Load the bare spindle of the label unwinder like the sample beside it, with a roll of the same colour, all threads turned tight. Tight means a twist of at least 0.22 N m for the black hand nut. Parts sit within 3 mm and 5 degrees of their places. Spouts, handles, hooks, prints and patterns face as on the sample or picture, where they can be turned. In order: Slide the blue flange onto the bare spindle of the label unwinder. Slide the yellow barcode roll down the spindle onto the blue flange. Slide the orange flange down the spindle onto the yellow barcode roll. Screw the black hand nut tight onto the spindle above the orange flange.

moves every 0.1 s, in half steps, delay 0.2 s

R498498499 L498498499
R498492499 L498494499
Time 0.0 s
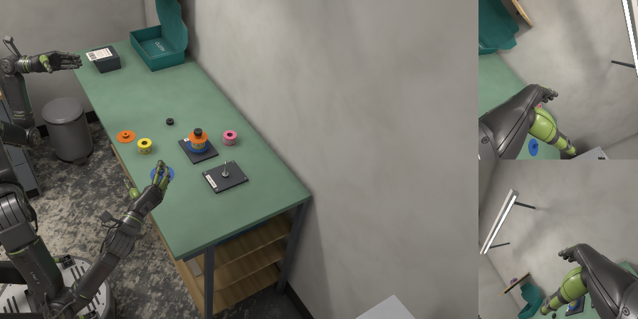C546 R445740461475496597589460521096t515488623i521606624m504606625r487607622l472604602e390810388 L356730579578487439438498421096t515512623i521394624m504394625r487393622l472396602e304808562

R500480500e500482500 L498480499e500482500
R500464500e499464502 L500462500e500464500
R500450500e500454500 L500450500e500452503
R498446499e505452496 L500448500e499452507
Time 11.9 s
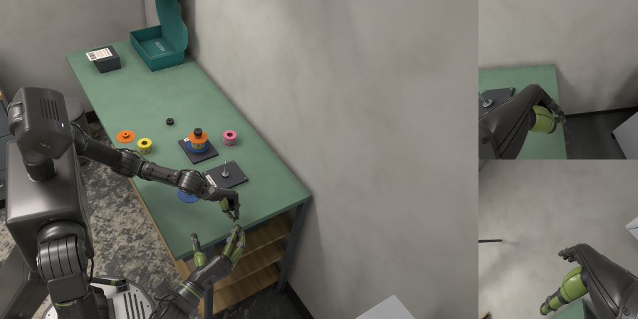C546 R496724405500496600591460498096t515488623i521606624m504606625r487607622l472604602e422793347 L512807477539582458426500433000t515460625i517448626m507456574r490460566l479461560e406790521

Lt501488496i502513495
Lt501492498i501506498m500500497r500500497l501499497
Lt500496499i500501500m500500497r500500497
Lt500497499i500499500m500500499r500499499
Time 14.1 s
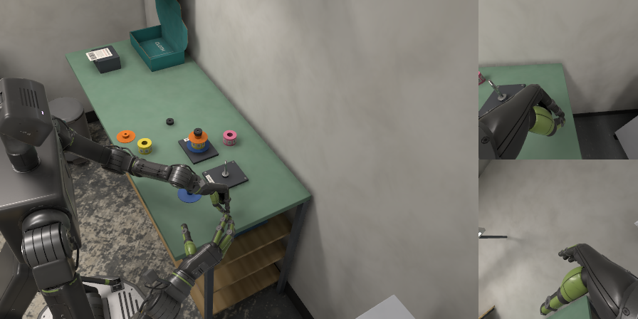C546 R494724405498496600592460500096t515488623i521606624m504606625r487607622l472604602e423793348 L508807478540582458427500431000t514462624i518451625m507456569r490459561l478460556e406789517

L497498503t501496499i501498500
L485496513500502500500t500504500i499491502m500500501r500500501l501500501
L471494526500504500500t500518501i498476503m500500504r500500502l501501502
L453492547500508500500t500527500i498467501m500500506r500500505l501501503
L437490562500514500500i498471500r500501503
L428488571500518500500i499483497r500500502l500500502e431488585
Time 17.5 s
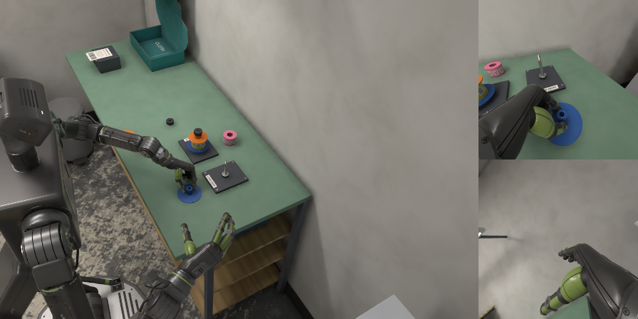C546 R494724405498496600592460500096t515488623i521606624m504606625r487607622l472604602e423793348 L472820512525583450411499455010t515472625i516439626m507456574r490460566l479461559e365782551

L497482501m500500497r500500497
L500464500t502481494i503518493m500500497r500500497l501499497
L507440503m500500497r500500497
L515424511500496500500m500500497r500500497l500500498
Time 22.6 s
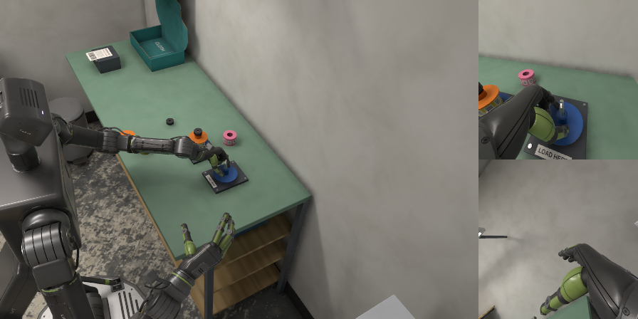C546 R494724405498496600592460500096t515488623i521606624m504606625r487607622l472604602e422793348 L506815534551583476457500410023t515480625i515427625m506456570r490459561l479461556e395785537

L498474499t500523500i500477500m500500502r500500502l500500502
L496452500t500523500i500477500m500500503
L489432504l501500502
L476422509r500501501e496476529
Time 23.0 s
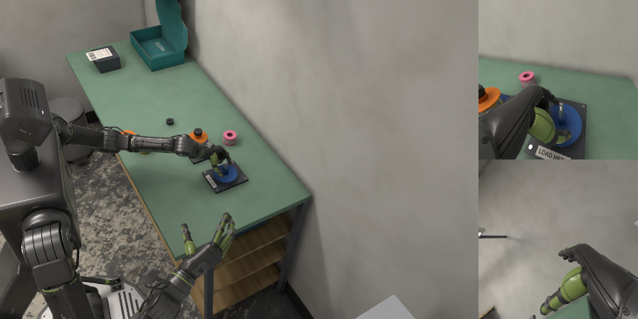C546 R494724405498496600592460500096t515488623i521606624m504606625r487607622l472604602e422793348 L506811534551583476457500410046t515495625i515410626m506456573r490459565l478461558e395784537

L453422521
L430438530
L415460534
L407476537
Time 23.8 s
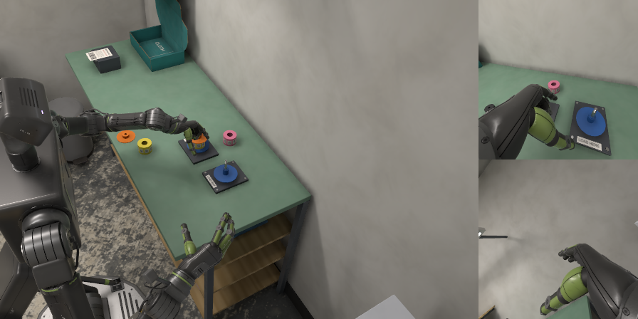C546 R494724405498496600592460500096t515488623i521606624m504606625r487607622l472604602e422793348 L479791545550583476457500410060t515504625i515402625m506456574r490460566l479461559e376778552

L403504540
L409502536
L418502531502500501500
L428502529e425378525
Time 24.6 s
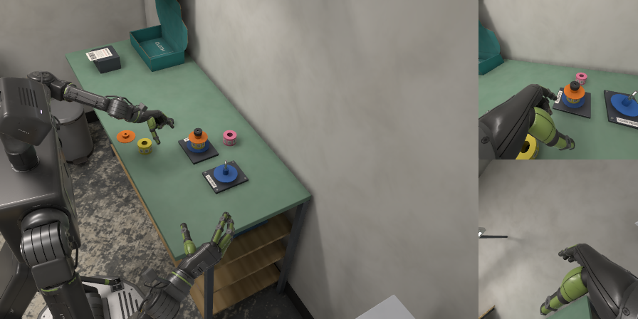C546 R493723406498496600591460500096t515488623i521606624m504606625r487607622l472604602e423793348 L444793559550583476457500410060t515504625i515402625m506456574r490460566l479461559e336744565

L466502513e458540472
L465504515499500502500e457542469
L447512520e443544457
L426520528e423546437
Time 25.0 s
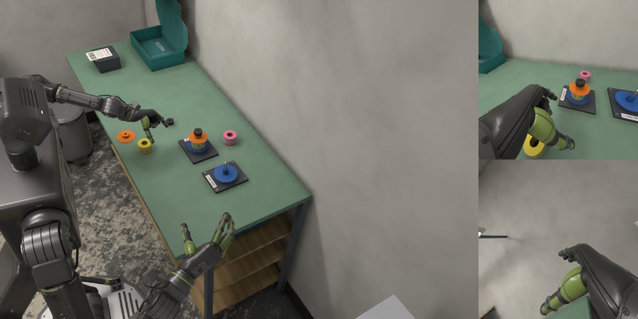C546 R494724406498496600592460500096t515488623i521606624m504606625r487607622l472604602e423793348 L437794561550583475456500410060t515504625i515402625m506456574r490460566l479461559e328746561

L421536528502500501500e427552428
L436546524502500501500e448540439
L463546514e474520466
L489536504
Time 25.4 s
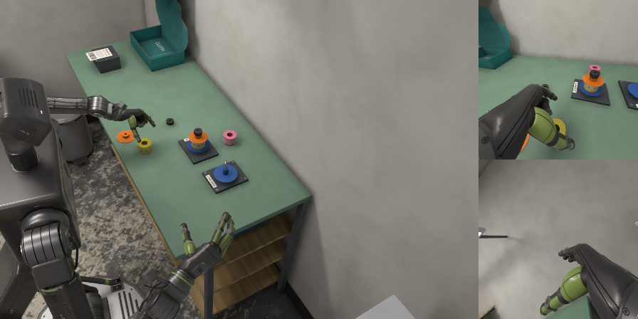C546 R493723406498496600591460500096t515488623i521606624m504606625r487607622l472604602e423793348 L423800567550583476456500410060t515504625i515402625m506456574r490460566l479461559e314756549

L500524500
L503510499
hold
hold
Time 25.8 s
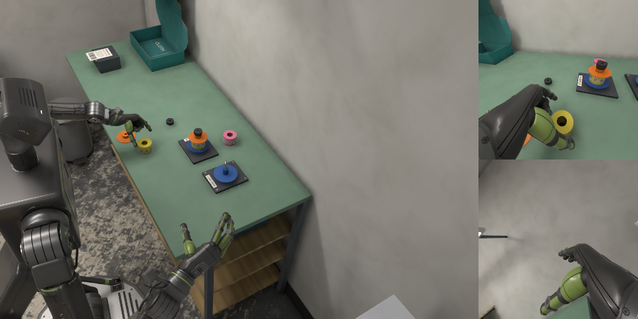C546 R494723406498496600591460500096t515488623i521606624m504606625r487607622l472604602e423793348 L420807568549583475456500410060t515504625i515402625m506456574r490460566l479461559e310759544

hold
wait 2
L503498499
hold
L503498499
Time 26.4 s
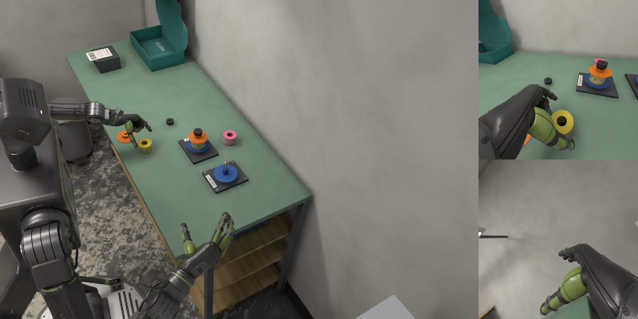C546 R493723406498496600591460500096t515488623i521606624m504606625r487607622l472604602e423793348 L420807568549584476456500410060t515504625i515402625m506456574r490460566l479461559e310759544

hold
hold
L500510500t500496500i500505500
L500522500
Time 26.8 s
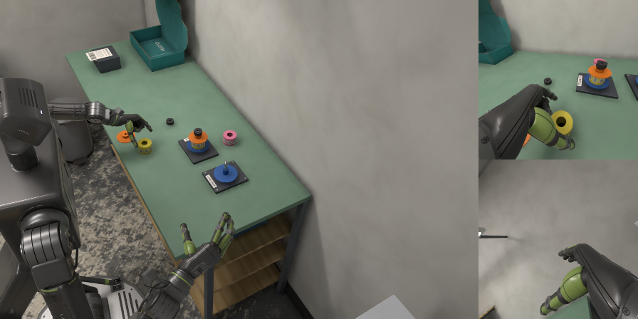C546 R493723406498496600591460500096t515488623i521606624m504606625r487607622l472604602e423793348 L421807568549584476456500410060t515504625i515402625m506456574r490460566l479461559e311760545

L500532500t500496500i500504500
L500536500t500496500i500504500
L500534500502500501500t500496500i500504500
L500524500t500496500i500504500
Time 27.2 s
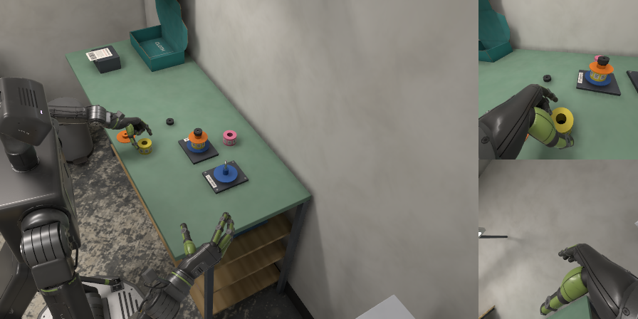C546 R493723406498496600591460500096t515488623i521606624m504606625r487607622l472604602e423793348 L421813568549584476456500410053t515500625i515407626m506456574r490460566l479461559e311761544

L500512500t500496500i500504500
Lt500496500i500504500
Lt500496500i500504500
Lt500496500i500504500
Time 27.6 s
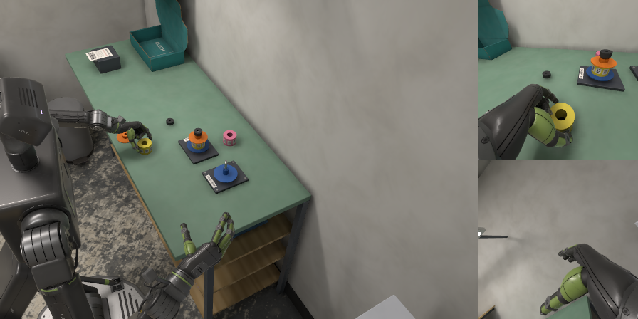C546 R493723406498496600591460500096t515488623i521606624m504606625r487607622l472604602e423793348 L421817568549584476456500410045t515495625i515413626m506456574r490460566l479461559e312764543

Li500505500
Lt500497500i500505500
Lt500497500i500505500
Lt500497500i500505500
Lt500497500i500505500
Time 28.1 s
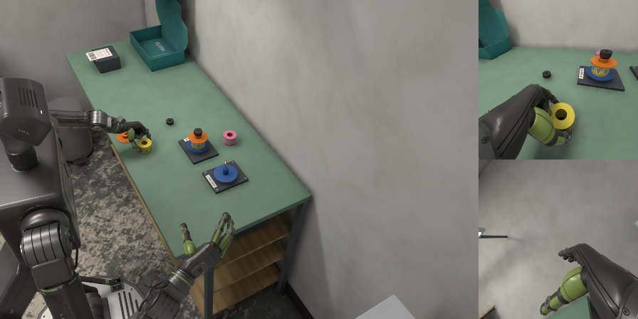C546 R493723406498496600591460500096t515488623i521606624m504606625r487607622l472604602e423793348 L421817568549584476456500410038t515491625i515419626m506456574r490460566l479461559e312765543

L501496498t500496500i500500499
L501484498t500495499i501506499m500500499
L505468498t500488499i501513498m500500497r500500497l500500498
L525454489t501484498i502519497e514484522
L547448479m500500497r500500497l501500497
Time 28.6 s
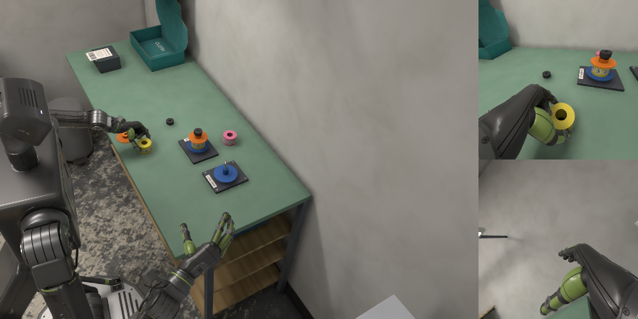C546 R493723406498496600591460500096t515488623i521606624m504606625r487607622l472604602e423793348 L421816568549584476456500410033t515488624i515422625m506456574r490460566l479461559e312764543

L570450472500504500500t502481498i502518497m500500497r500500497
L585456468500506500500m500500497r500500497l501499498
L587462467500508500500m500500497r500500497l500500498
L582468469500508500500
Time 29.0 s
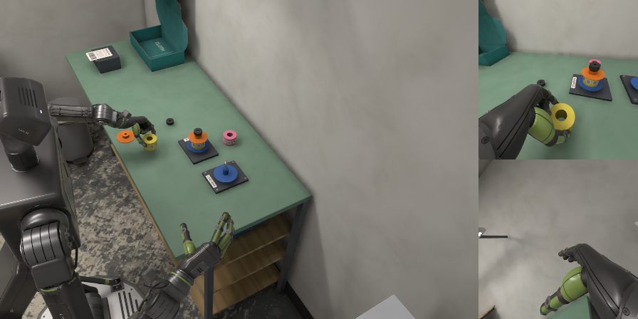C546 R493723406498496600591460500096t515488623i521606624m504606625r487607622l472604602e422793348 L430806564549584476455500411032t515488624i515424625m506456570r490460562l479461556e319762550

L582470469500508500500m500500497r500499497l500500498e583540516
L586470464498510499500e594566496
L592468461498510499500m500500497r500499498l500499498
L594466461501510498500
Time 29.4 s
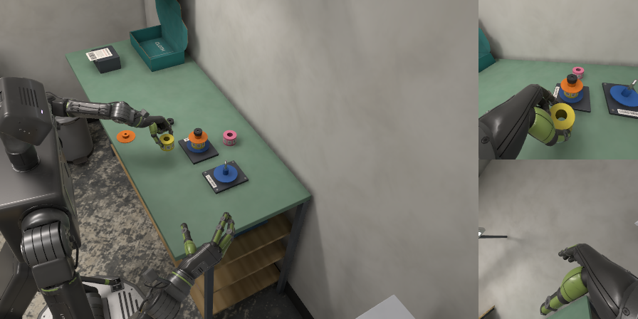C546 R494723406499496600592460500096t515488623i521606624m504606625r487607622l472604602e422793348 L448800558547584473450500413032t515487625i515424625m506456567r490460559l479461554e337765557

L594466461501510498500m500499498r499499498l500499499
L594468461501510498500
L592470462501510498500
L590470462501510498500r500498499l500499499
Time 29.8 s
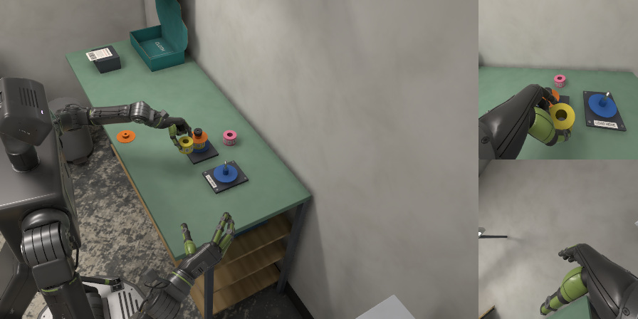C546 R494723406499496600592460500096t515488623i521606624m504606625r487607622l472604602e423793348 L469794549544584469443500418032t515487625i515424625m506456564r490459557l479460552e360776555

L589472463501510498500
L592474462500510500500
L585482466500508500500
L576490468
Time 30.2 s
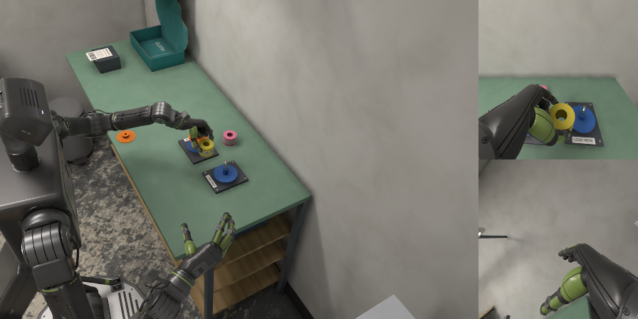C546 R494724406499496600592460500096t515488623i521606624m504606625r487607622l472604602e423793348 L489788541542584466437501422032t515487625i515424625m506455563r490457556l478458551e383778550

L549502478499502497500
L522512490
L503514499
L497510501
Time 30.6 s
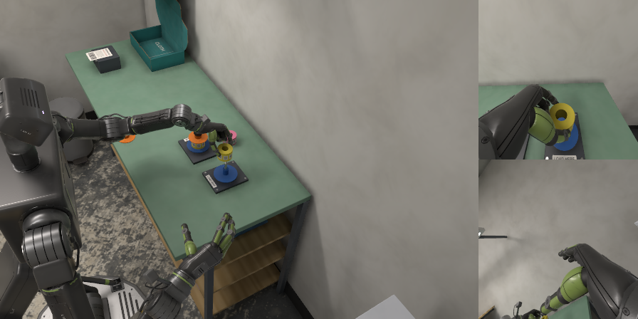C546 R494724405499496600592460500096t515488623i521606624m504606625r487607622l472604602e422793348 L506786534540584464433500425032t515487625i515424625m506455563r490457556l478458551e399775544

hold
hold
hold
hold
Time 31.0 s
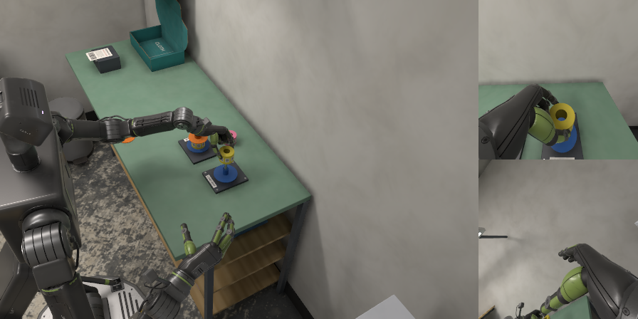C546 R494723405498496600592460500096t515488623i521606624m504606625r487607622l472604602e422793348 L507789534541584464433501425032t515487625i515424625m506455563r490457555l478458551e399776543

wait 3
L495496502
hold
hold
L497498501
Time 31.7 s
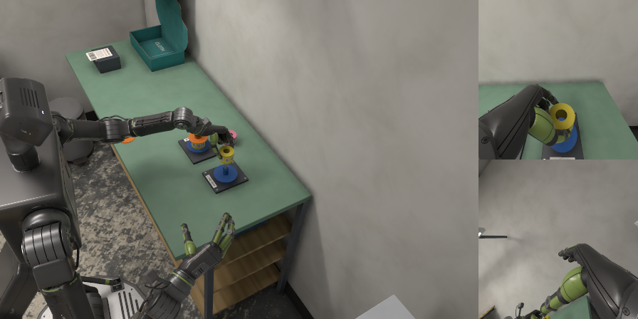C546 R494724405498496600592460500096t515488623i521606624m504606625r487607622l472604602e422793348 L506789534541584464433501425032t515487625i515424625m506455563r490457555l478458551e398777543

L497502503500496500500t503481497
L498508505499494502500
L499514502
L497522501
L496528500
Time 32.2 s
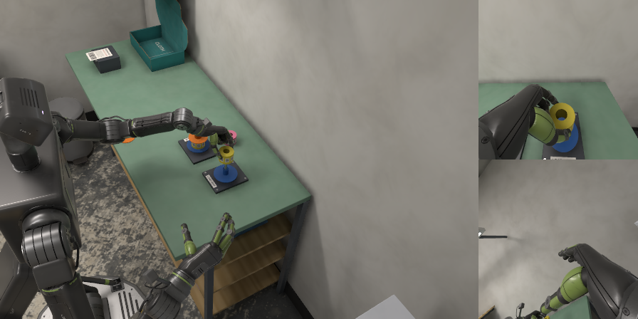C546 R494724405498496600592460500096t515488623i521606624m504606625r487607622l472604602e422793348 L506790535541584465435500424032t516487625i515424625m506455563r490457555l478458551e398777543

L497532501
L498532499
L498532499
L498532499t500482497e492508499
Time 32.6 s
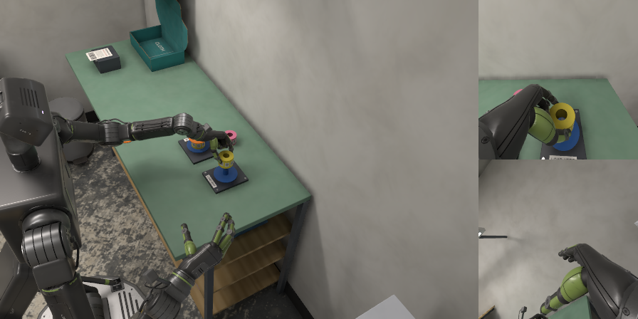C546 R494724405498496600592460500096t515488623i521606624m504606625r487607622l472604602e422793348 L506797535541584465435500424032t517487625i515424625m506455563r490457555l478458551e397779541

L497532501e492506499
L497532503
L497530501
L498526499
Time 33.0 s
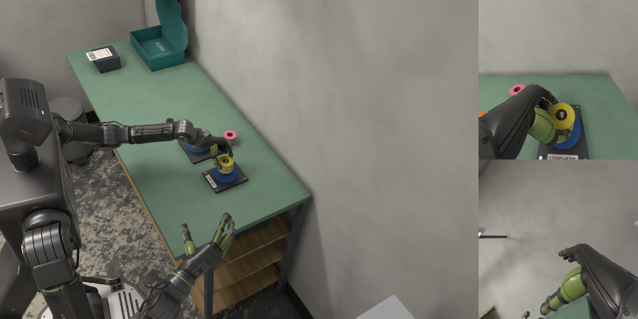C546 R494723405499496600591460500096t515488623i521606624m504606625r487607622l472604602e423793348 L506804535541584465435500424032t516487624i515424625m506455563r490457555l478458551e395781541

L498516499
L498508499
L497504501
hold
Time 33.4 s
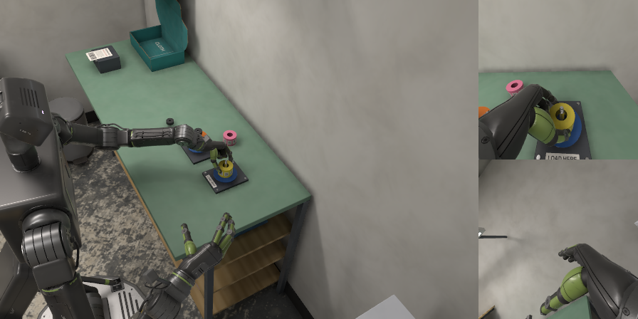C546 R494724405498496600592460500096t515488623i521606624m504606625r487607622l472604602e422793348 L506810535541584465435500424032t516487624i515424625m506455563r490457555l478458551e394783539

hold
Lt501486499i501514498
Lt500495500i500505500
L497498501500498500500t500501500i500499500
Lt500503500i500497500
Lt500505500i500495500
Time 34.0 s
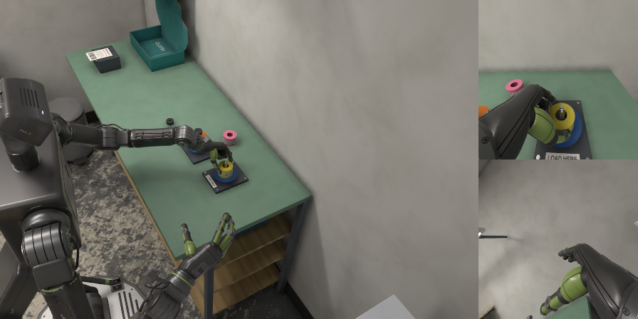C546 R494724405498496600592460500096t515488623i521606624m504606625r487607622l472604602e422793348 L506810535541584465435500424033t516487625i515423626m506455563r490457555l478458551e394783539

Lt500511500i500486500m500501505r500502504l501502504
Lt500507500i500489500m500502507l500501503
Lt499503500i500494500m500501507r500502507l501502505
L498496499t500499500m500500506r500501504l500500503
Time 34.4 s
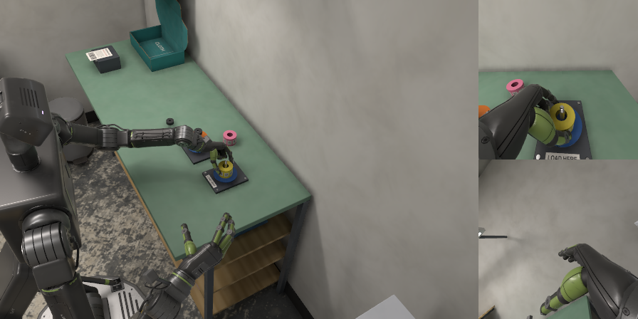C546 R494724405498496600592460500096t515488623i521606624m504606625r487607622l472604602e422793348 L506810535542584465436500423043t515494625i515416626m506456564r490457556l478459552e394783539

L498482499r500500504l500500503
L497462501r500500502l500500502
L491436505m500500501r500500502
L481418507r500500502l501500501
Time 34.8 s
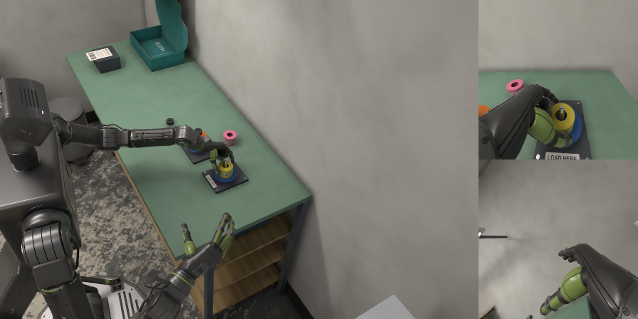C546 R494724405498496600592460500096t515488623i521606624m504606625r487607622l472604602e422793348 L506809534541584465436500423048t515497625i515410626m506457573r490459563l478460557e394783539

L457420518498496499500l501500501
L431434530500490500500r500501501e458484540
L414456540500486500500l500501501e435490543
L406478543500484500500
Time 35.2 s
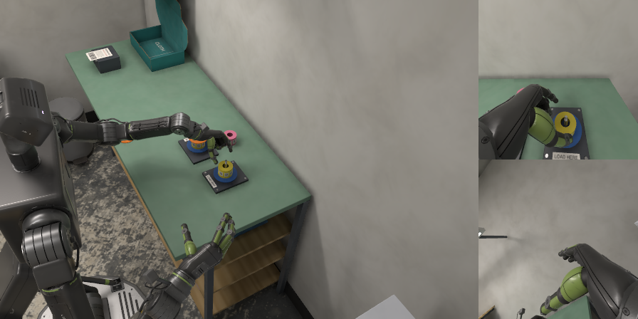C546 R494724405498496600592460500096t515488623i521606624m504606625r487607622l472604602e422793348 L502794537542584466437500422048t515496625i515410626m506457574r490459565l479460559e393779543

L401496545500484500500
L401506545498484499500
L401510543498484499500
L401510543500484500500
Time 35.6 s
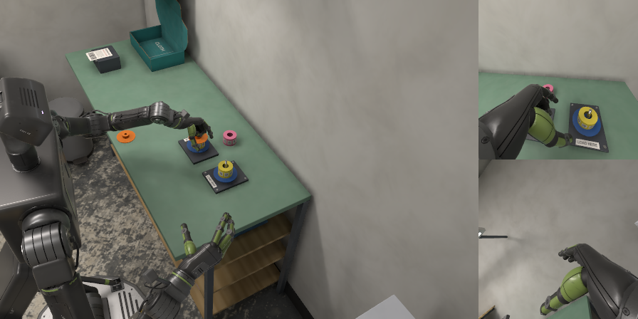C546 R494723405498496600592460500096t515488623i521606624m504606625r487607622l472604602e422793348 L482788546546584471447501415048t515496625i515410626m506457574r490460566l478461559e376778552

L401510545500484500500e394466520
L402512546500484500500
L401512543500484500500
L402510541500484500500
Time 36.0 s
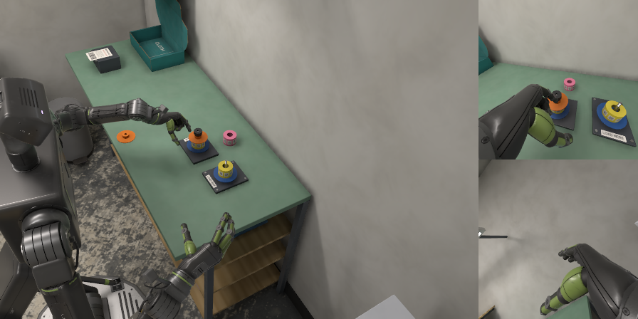C546 R494723405498496600591460500096t515488623i521606624m504606625r487607622l472604602e423793348 L461791556550583477458500409048t515496625i515410626m506457574r490460566l478461559e354774556

L402510541502484501500e408496465
L402512541501484503500e415522444
L400514542499482502500e418520439
L401514545500482500500e421512436
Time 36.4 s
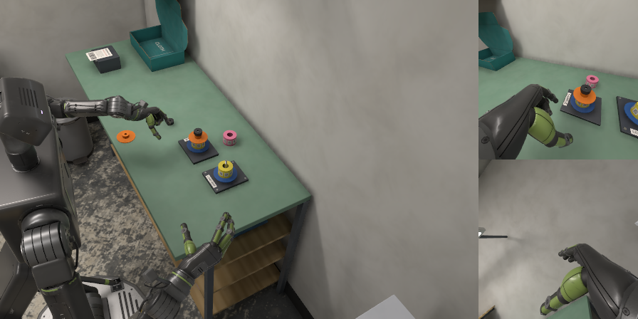C546 R494723406498496600591460500096t515488623i521606624m504606625r487607622l472604602e423793348 L440793566553583483469500405048t515496625i515410626m506457574r490460566l478461559e331767554

L401516545500482500500
L401518545499482502500
L404524542499484502500
L409532540500484500500e452500437
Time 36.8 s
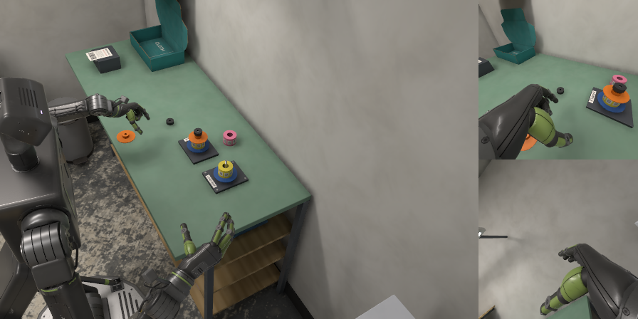C546 R493723405498496600591460500096t515488623i521606624m504606625r487607622l472604602e423793348 L419796576555583490481500402048t515496625i515410626m506457574r490460566l478461559e314771540

L423544533502488501500e463500446
L443552525502494501500e477504459
L469548515500496500500e490508474
L491536505
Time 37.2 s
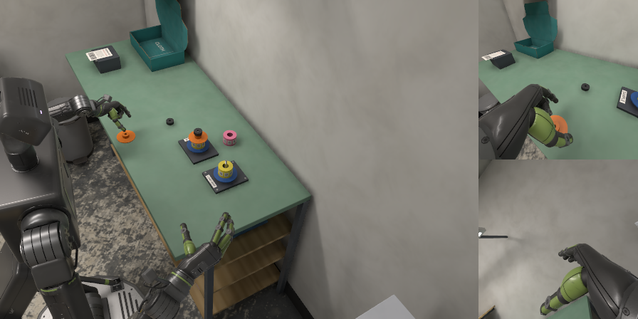C546 R493723405498496600591460500096t515488623i521606624m504606625r487607622l472604602e423793348 L400803585555583496492500400048t515496625i515410626m506457574r490460566l478461559e304771527

L502518501
L503508499
hold
hold
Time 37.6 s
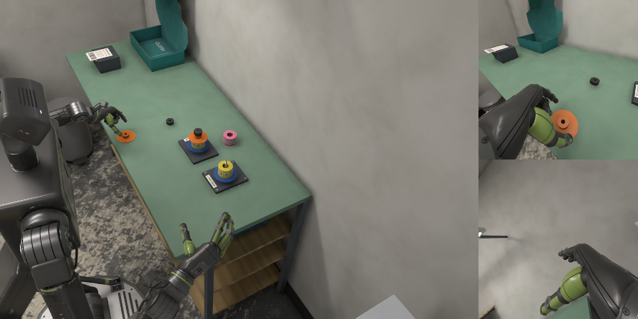C546 R493723406498496600591460500096t515488623i521606624m504606625r487607622l472604602e423793348 L396811587555583496494500400048t515496625i515410626m506457574r490460566l478461559e303773523

hold
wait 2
L505500498
hold
hold
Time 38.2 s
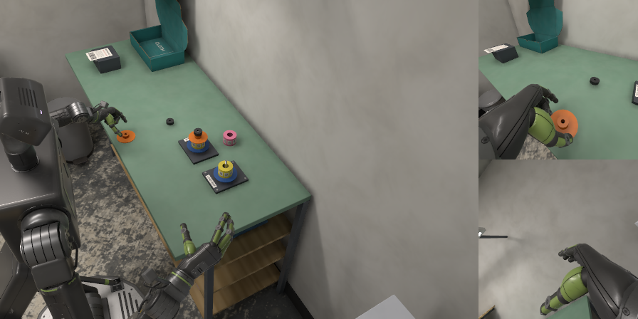C546 R493723405498496600591460500096t515488623i521606624m504606625r487607622l472604602e423793348 L396812587555583497494500400048t515496625i515410626m506457574r490460566l478461559e303773523

hold
L504510502t500496500i500502500
L505522502
L505532502i500503500
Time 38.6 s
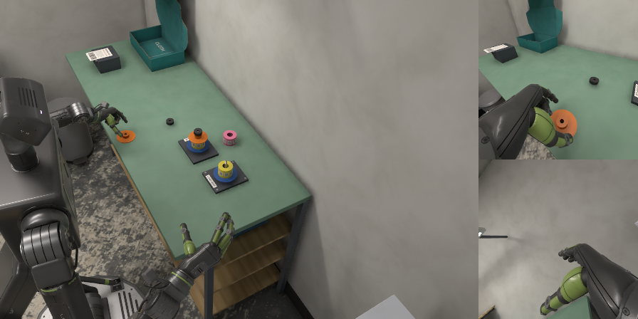C546 R493723405498496600591460500096t515488623i521606624m504606625r487607622l472604602e423793348 L397812586555583497494500400048t515496625i515410626m506457574r490460566l478461559e303773523

L504538502t500497500
L502534501t500497500i500502500
L500526500501500503500t500497500i500503500
L500512500t500497500
